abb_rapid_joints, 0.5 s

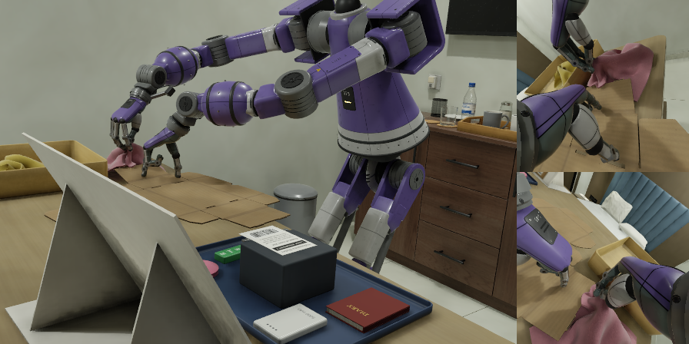R joints 86 60 -79 81 77 -39 2, 580 -328 82, 0 0 -100, 94 34 0, 0, tips 17 55 118, 27 50 124, 3 54 125, -13 50 122. L joints 80 -13 -77 48 43 -51 19, 531 -214 23, -4 3 -100, -71 70 5, 57, tips 15 1 124, 15 -98 126, 6 -44 75, -10 -40 67. Torso joints 460. Base. Camera 1156 1148 417, -56 -79 -25, -82 57 4
T_ROB_R: MoveAbsJ [85.7,60.5,-78.5,81.5,77.2,-39.2,2.3], vmax, fine, tool0;
T_ROB_R: g_MoveTo 0.0;
T_ROB_R: Set_thumb [17.4,55.4,118.1];
T_ROB_R: Set_index [26.6,50.4,123.9];
T_ROB_R: Set_middle [3.2,53.6,125.0];
T_ROB_R: Set_ring [-12.7,50.2,121.6];
T_ROB_L: MoveAbsJ [80.3,-12.7,-76.8,48.4,43.0,-50.6,19.0], vmax, fine, tool0;
T_ROB_L: g_MoveTo 56.5;
T_ROB_L: Set_thumb [15.3,0.8,124.1];
T_ROB_L: Set_index [14.9,-98.0,125.8];
T_ROB_L: Set_middle [6.1,-43.5,74.7];
T_ROB_L: Set_ring [-10.0,-40.2,66.6];
Set_torso [459.7];
Set_base [0.0,0.0,0.0];

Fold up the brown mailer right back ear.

T_ROB_R: MoveAbsJ [85.6,60.3,-78.4,81.0,77.6,-39.1,1.7], vmax, fine, tool0;
T_ROB_R: Set_thumb [19.1,71.5,108.5];
T_ROB_R: Set_index [19.4,36.5,116.3];
T_ROB_R: Set_middle [4.4,45.2,120.3];
T_ROB_R: Set_ring [-12.6,49.3,121.6];
T_ROB_L: MoveAbsJ [80.5,-14.1,-76.8,45.1,44.2,-51.4,17.5], vmax, fine, tool0;
T_ROB_L: g_MoveTo 53.8;
T_ROB_L: Set_thumb [15.4,0.2,124.0];
T_ROB_L: Set_index [15.7,-92.7,125.2];
T_ROB_L: Set_middle [6.6,-43.5,74.6];
T_ROB_L: Set_ring [-10.0,-39.8,66.3];
Set_base [0.1,0.0,0.0];
